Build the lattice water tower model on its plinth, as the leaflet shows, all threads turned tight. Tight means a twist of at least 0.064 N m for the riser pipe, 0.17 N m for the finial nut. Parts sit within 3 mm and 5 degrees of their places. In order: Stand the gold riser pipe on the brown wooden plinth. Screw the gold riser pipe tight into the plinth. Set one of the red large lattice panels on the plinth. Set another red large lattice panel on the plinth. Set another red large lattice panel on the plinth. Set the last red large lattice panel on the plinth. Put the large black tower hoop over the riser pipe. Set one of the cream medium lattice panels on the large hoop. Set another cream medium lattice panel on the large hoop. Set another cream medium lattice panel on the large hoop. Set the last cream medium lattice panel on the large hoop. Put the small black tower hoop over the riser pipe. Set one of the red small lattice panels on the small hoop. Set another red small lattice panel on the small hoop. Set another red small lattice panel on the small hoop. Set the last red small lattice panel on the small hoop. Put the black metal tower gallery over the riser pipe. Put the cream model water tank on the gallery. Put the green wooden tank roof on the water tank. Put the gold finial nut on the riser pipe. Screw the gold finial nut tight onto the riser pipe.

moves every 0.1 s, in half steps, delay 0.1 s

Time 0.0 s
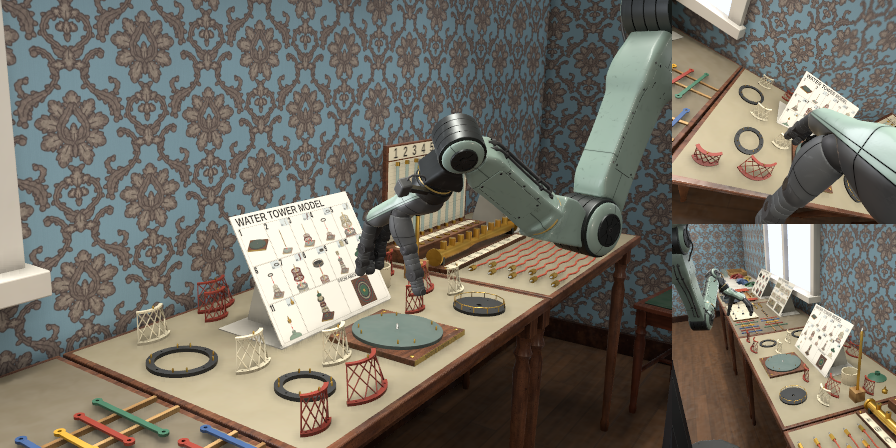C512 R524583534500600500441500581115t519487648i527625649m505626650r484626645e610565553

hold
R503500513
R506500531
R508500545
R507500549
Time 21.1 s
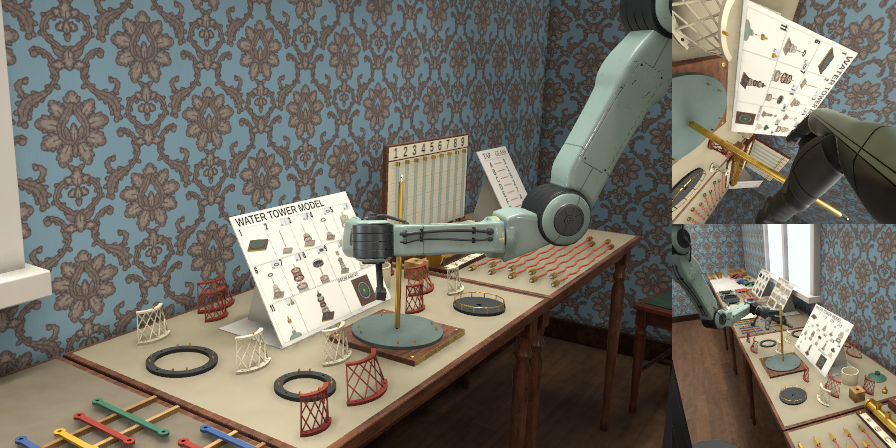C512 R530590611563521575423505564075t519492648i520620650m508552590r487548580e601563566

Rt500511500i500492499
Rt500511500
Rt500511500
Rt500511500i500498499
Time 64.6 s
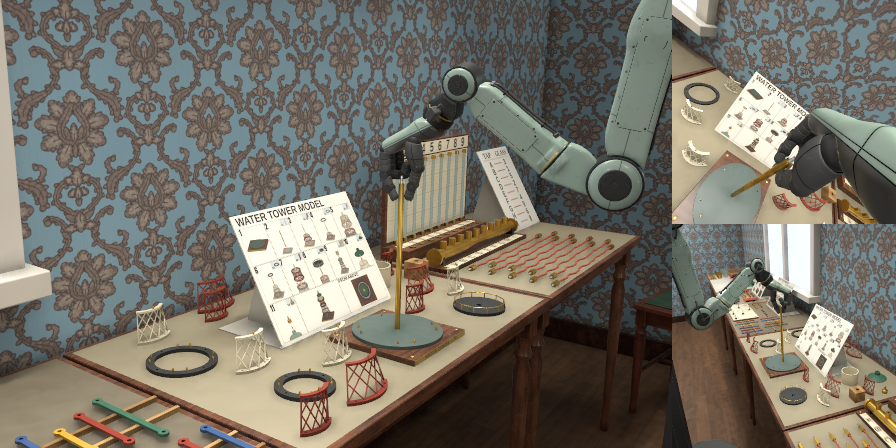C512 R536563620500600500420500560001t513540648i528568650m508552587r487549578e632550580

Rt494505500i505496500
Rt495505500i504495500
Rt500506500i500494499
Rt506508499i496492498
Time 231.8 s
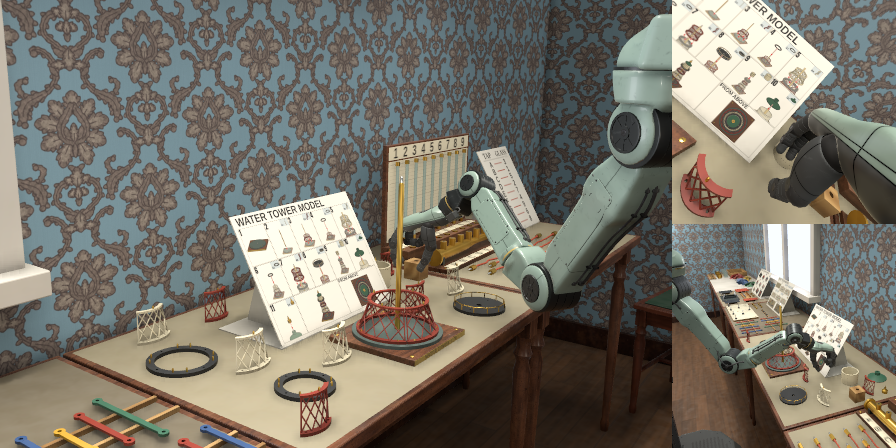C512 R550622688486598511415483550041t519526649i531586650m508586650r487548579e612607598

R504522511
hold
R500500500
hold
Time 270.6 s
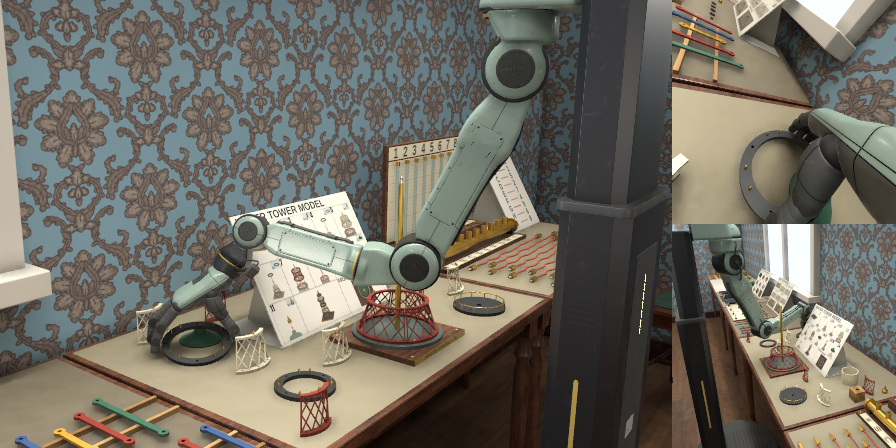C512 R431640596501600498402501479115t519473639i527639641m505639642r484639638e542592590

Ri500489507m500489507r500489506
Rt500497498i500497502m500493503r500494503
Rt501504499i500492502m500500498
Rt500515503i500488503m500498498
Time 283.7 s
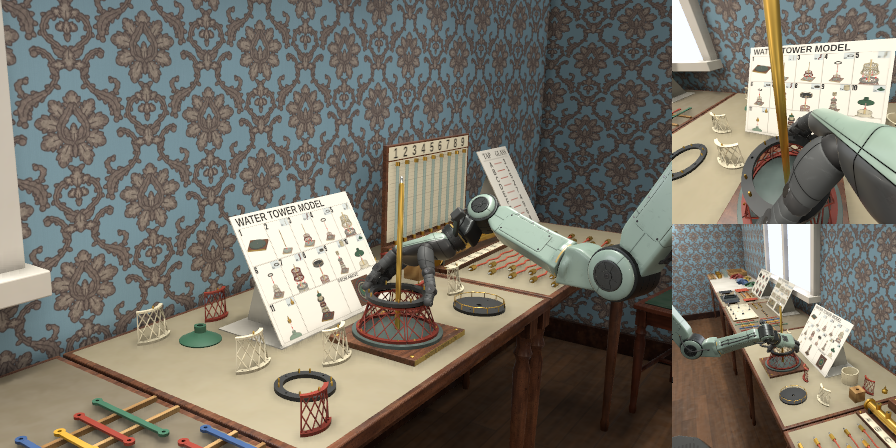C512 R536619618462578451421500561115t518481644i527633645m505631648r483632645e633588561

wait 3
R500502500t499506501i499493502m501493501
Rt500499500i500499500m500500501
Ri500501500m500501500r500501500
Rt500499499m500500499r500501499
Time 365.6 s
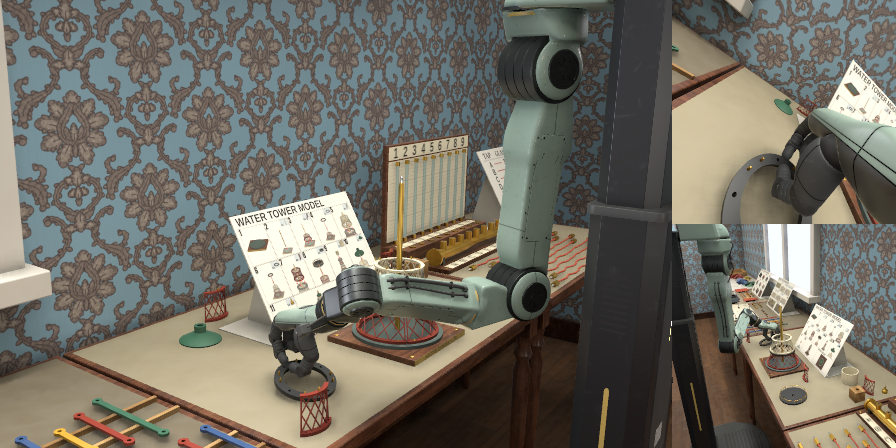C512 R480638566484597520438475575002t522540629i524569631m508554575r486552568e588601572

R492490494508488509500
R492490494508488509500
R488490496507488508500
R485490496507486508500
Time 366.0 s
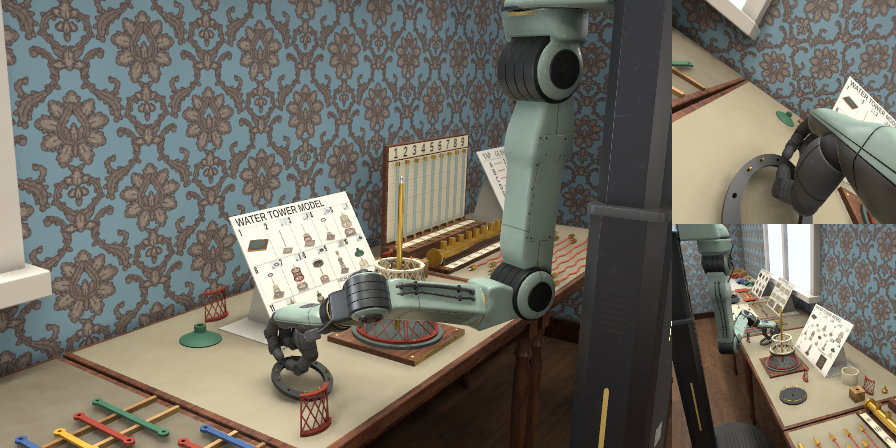C512 R478636564476594524434466567002t522540629i524569631m508554575r486552568e590601573

R484492497507486508500
R480492499507486508500
R475494503505486507500
R468496508502486504500
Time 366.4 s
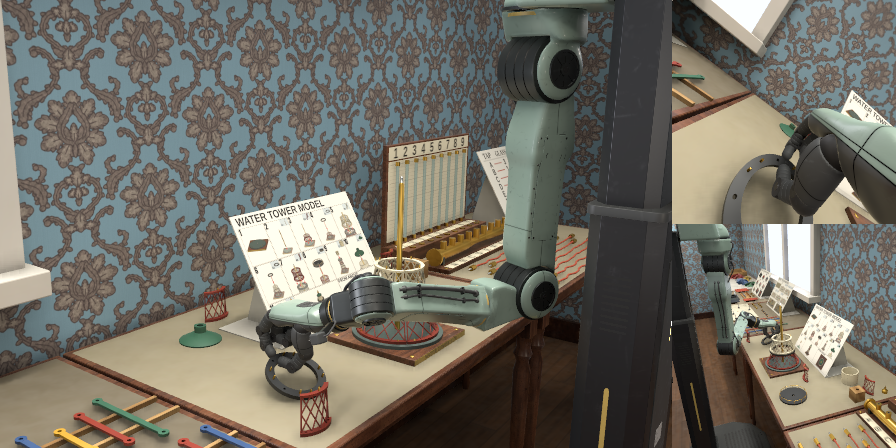C512 R473634564468591526429459558002t522540629i524569631m508554575r486552568e592601574

R463496514500488503500
R459496519500490503500
R458498523
R459498526500498500500
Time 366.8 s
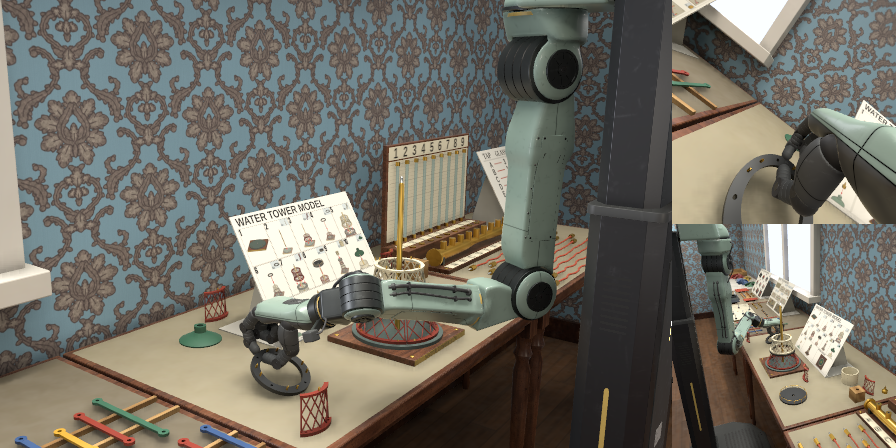C512 R465633567464590524425457550002t522540629i524569631m508554575r486552568e590601573

R459498526
R462500526
R462498526
R462498526
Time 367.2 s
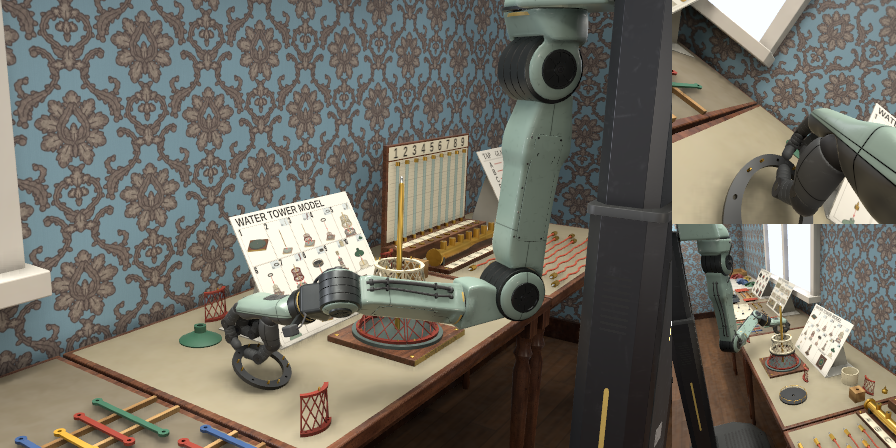C512 R456633573464590524424457550002t522540629i524569631m508554575r486552568e584601572

R460496527
R459498526
R462498526
R462498526
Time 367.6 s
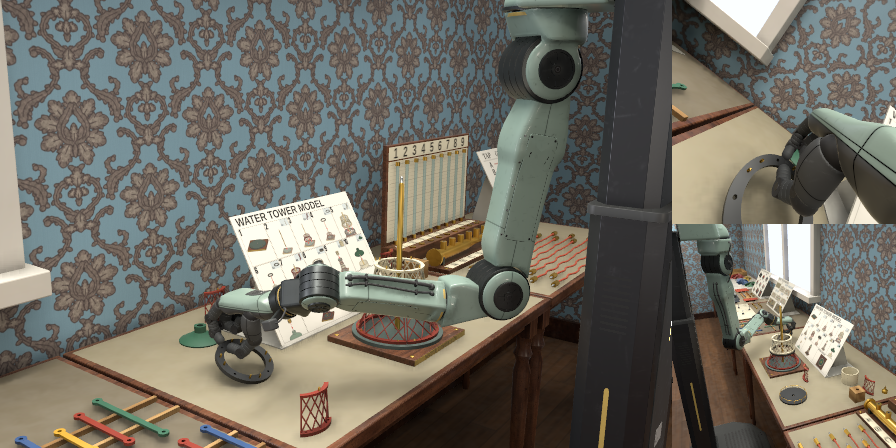C512 R447633578464590524424457550002t522540629i524569631m508554575r486552568e577600571

R462498526
R460498527
R463498530502504501500
R465498531500510503500
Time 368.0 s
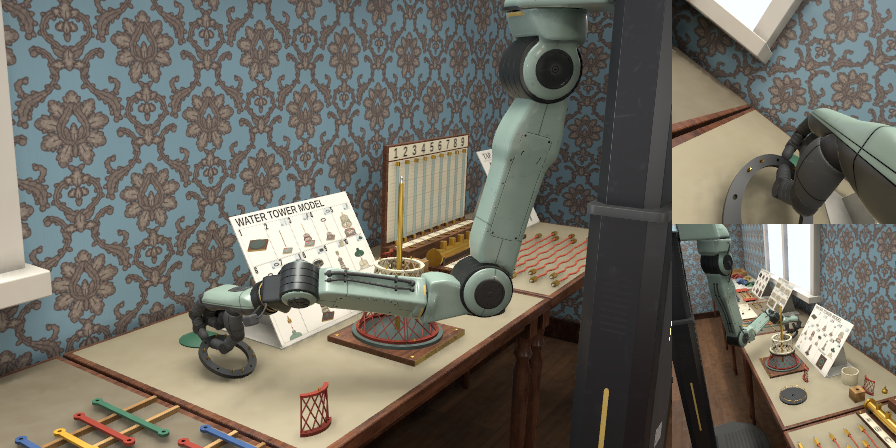C512 R438633584464590524424457550002t522540629i524569631m508554575r486552568e569598571

R469498532499514502500
R474498533500514500500
R478498531500516500500t505521488
R482498526500516500500
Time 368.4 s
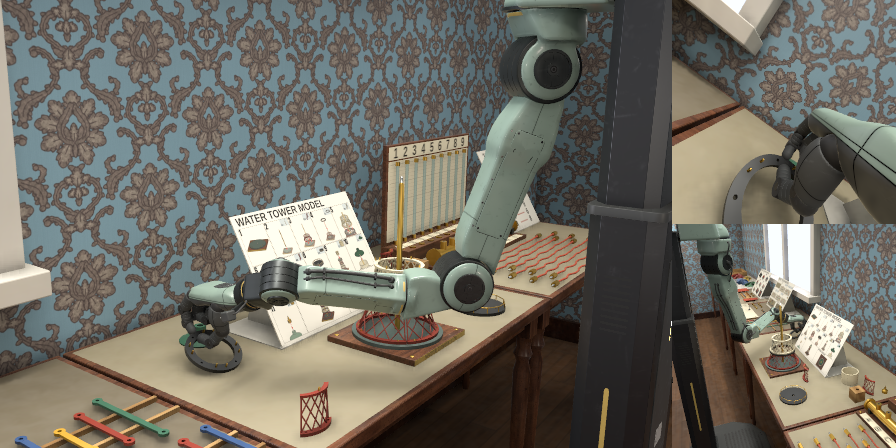C512 R431633592466590527429457556002t522540629i524569631m508554575r486552568e560596571

R486498524502516501500
R490498522500518500500
R491498521500518500500
R491498521500516500500
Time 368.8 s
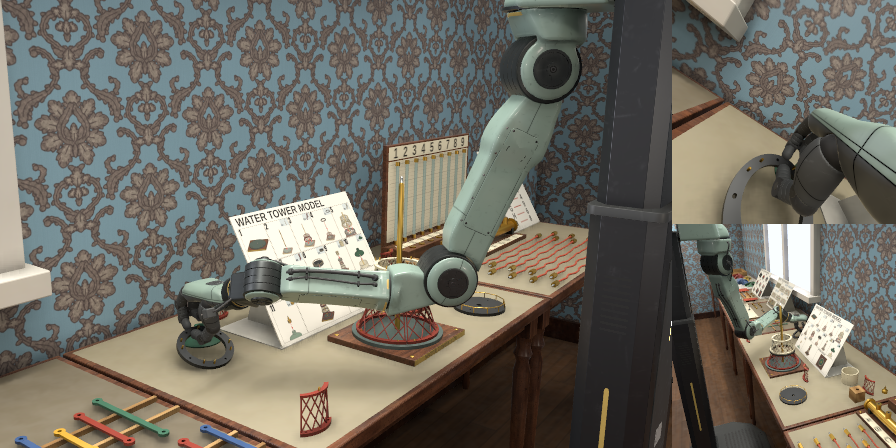C512 R428633598470590531437457565002t522540629i524569631m508554575r486552568e553593571

R492498519500516500500
R493498518501518498500
R495500516501518498500
R496498517502516501500
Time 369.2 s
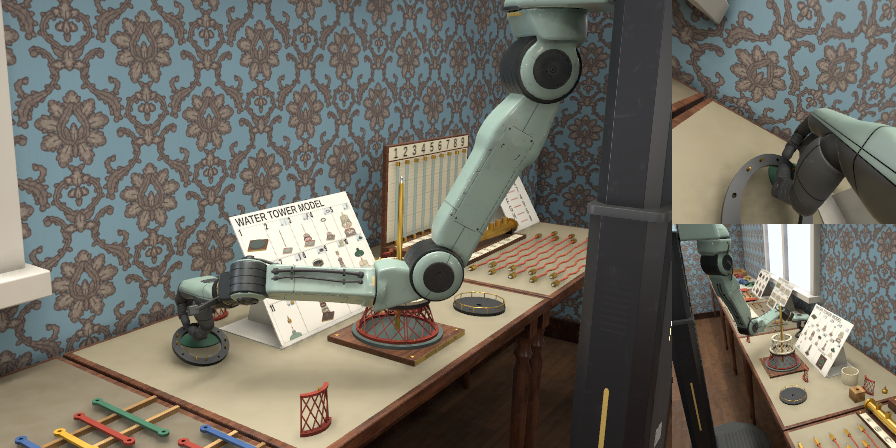C512 R426633602475590535446457573002t522540629i524569631m508554575r486552568e546590570

R497498516500516500500
R499498514500516500500
R500498513500516500500
R500498513500518500500
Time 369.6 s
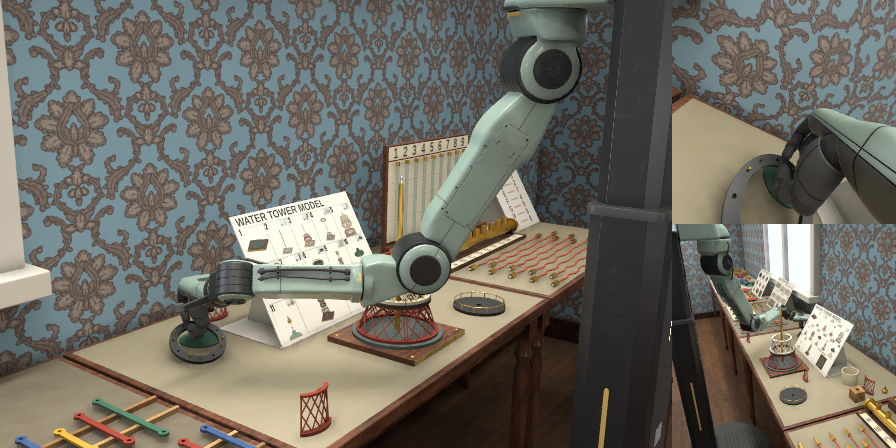C512 R426633606479590538456457579002t522540629i524569631m508554575r486552568e540587570

R500498513500518500500
R501498511500516500500
R503500513501516498500
R502498510501516498500
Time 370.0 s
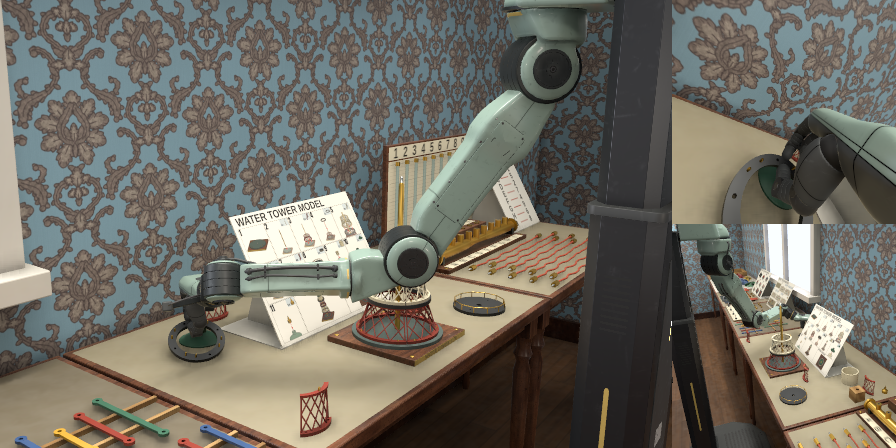C512 R426633609484590540467457584002t522540629i524569631m508554575r486552568e535583569

R504498508500518500500
R505500507500518500500
R505498507500516500500
R508498506500516500500
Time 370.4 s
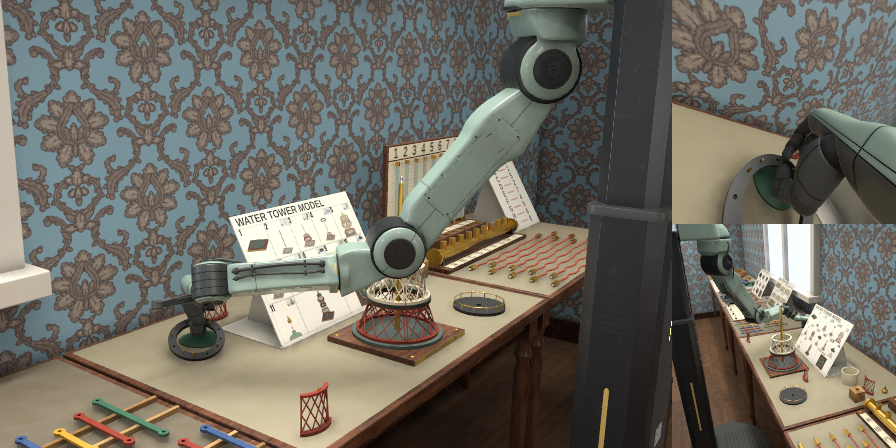C512 R427633611488590542477457587002t522540629i524569631m508554575r486552568e528579568

R509498505500516500500
R510498503500514500500
R507498501500510500500
hold
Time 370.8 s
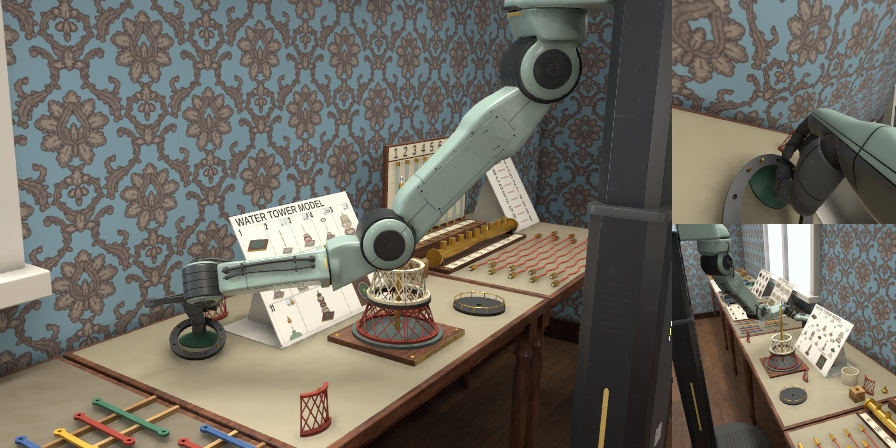C512 R429633612494590543488456589002t522540629i524569631m508554575r486552568e524575568

hold
hold
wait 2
R500498497
hold
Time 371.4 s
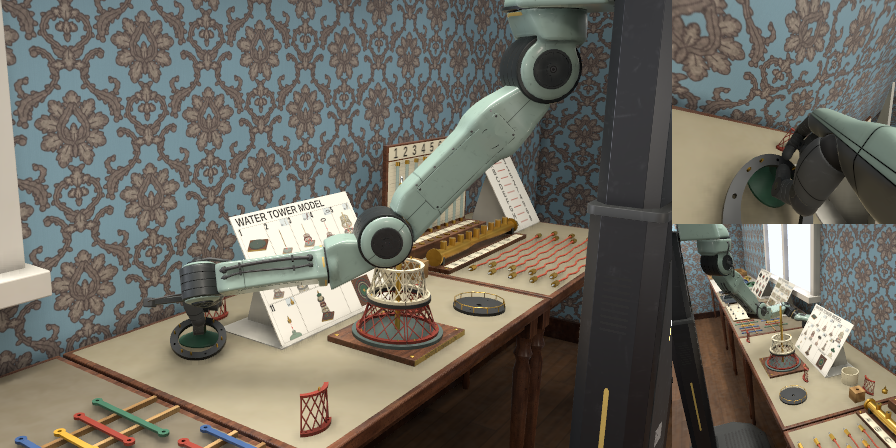C512 R429633612495590543490457589002t522540629i524569631m508554575r486552568e523574568

hold
hold
R496502502496502499500
R495504503493502499500
R493504505493500499500
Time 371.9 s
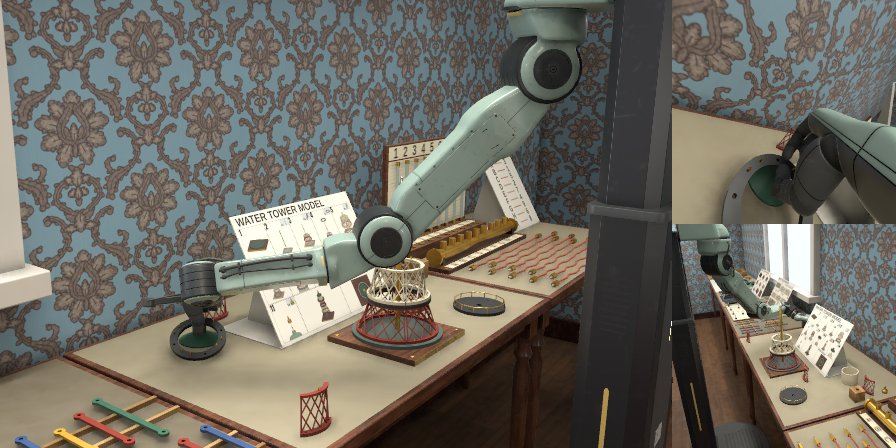C512 R429633612495591542490458590002t522540629i524569631m508554575r486552568e522573568

R495506503493500499500
R495504503493500499500
R497504503493500499500
R499504502494500501500
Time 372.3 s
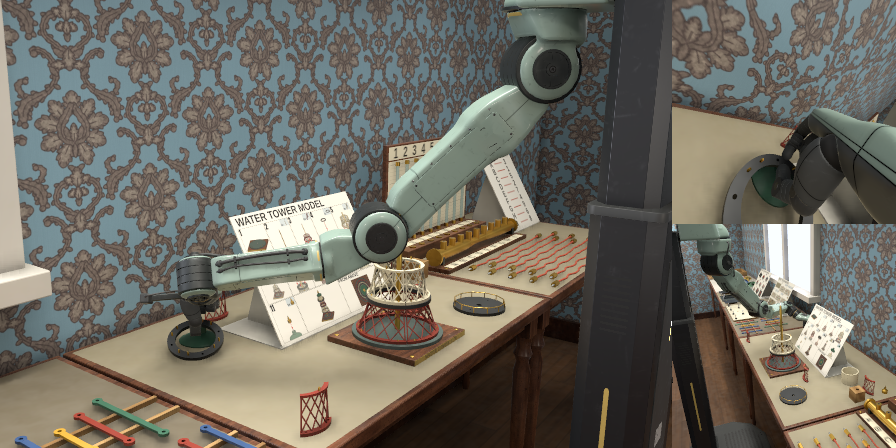C512 R428635613496593537490463592002t522540629i524569631m508554575r486552568e521572569

R500504503494500501500
R500504503494500501500
R500504503496500499500
hold
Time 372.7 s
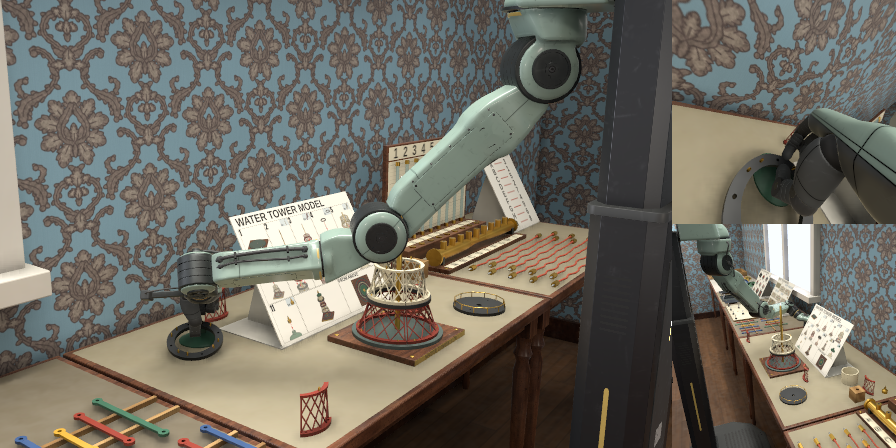C512 R428636613496594533490467594002t522540629i524569630m508554575r486552568e521573570

hold
R500500500
hold
hold
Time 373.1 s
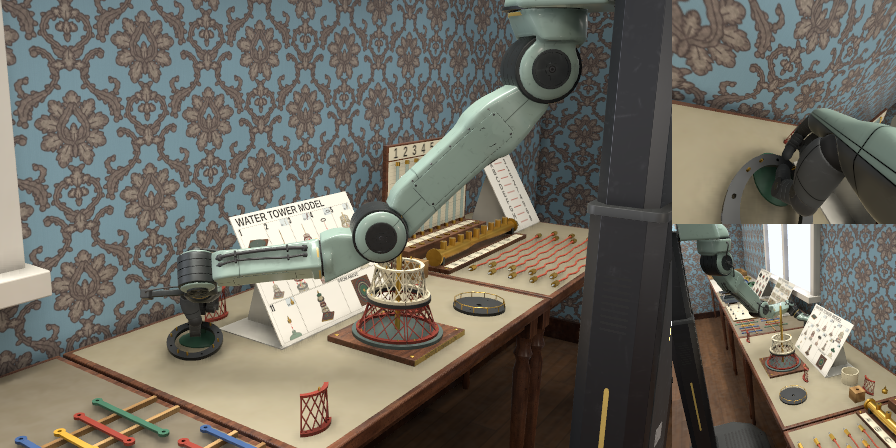C512 R428636613496595532490468594002t522540629i524569630m508554575r486552568e521573570

hold
R500498500
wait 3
R500500500t503515493i503487493
Rt501505498i501496498
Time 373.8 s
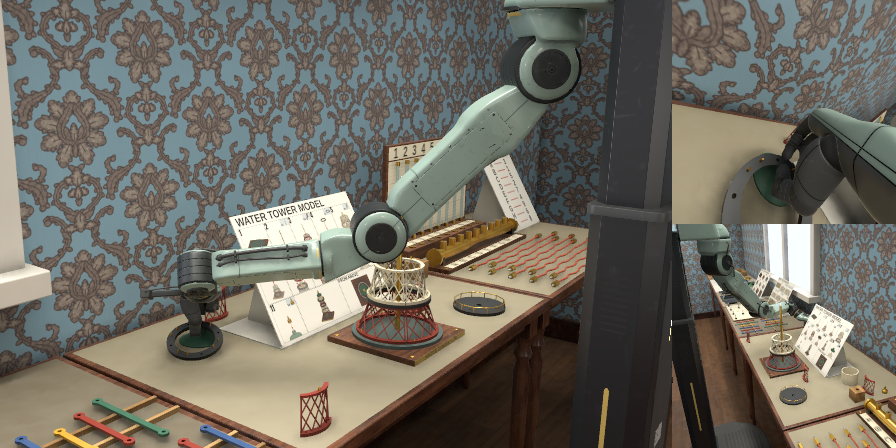C512 R428636613496595532490468594002t522540629i524569630m508554575r486552568e521573570

Rt500499500i499500500
Ri499501500
Rt499498500i499501500
Rt500499500i500501500
Rt500496500i499504500
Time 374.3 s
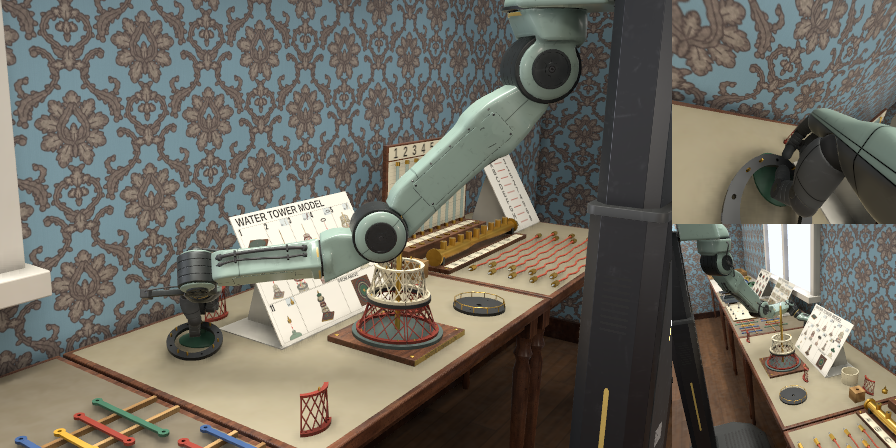C512 R427636613496595532490468594005t522538629i524570631m508554575r486552568e521573570

Rt500493500i499509500m500499505r500498504
Rt500491500i499511499m500499507r500499506
Rt500496500i499507500m500500507r500499506
Rm500500507r500499506
